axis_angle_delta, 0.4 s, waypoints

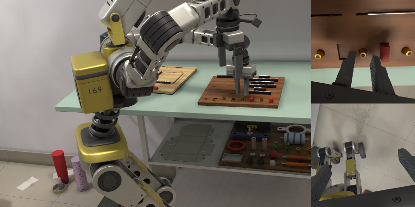R 330 -280 327, 0 0 -100, 0 -100 0, 110. L 535 108 54, 0 0 -100, 65 -76 0, 25. Base. Camera -159 -1466 811, 18 89 -41, 96 -25 -12

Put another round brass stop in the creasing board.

left position: 0.1 0.1 -1.8
base: 0.0 0.0 0.0
